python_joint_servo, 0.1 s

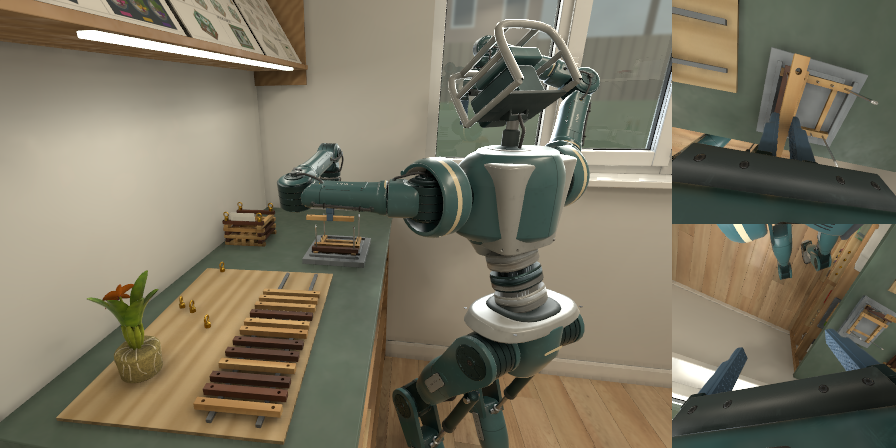R joints 161 39 -112 98 -34 109 -123, 302 -183 457, 0 0 -100, 0 100 0, 110. L joints 89 52 -80 98 -89 100 99, 476 260 160, 0 1 -100, 80 -60 -1, 15. Torso joints 384. Base. Camera -574 776 550, 84 -43 -34, -46 -89 -2
right.servo_j([2.802, 0.684, -1.961, 1.708, -0.601, 1.898, -2.144])
right.gripper.move(0.110)
left.servo_j([1.553, 0.900, -1.392, 1.711, -1.560, 1.743, 1.736])
left.gripper.move(0.015)
torso.move(0.384)
base.move(0.000, 0.000, 0.000)

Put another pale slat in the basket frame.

right.servo_j([2.802, 0.684, -1.961, 1.707, -0.600, 1.897, -2.144])
left.servo_j([1.543, 0.761, -1.413, 1.598, -1.598, 1.714, 1.750])
left.gripper.move(0.000)
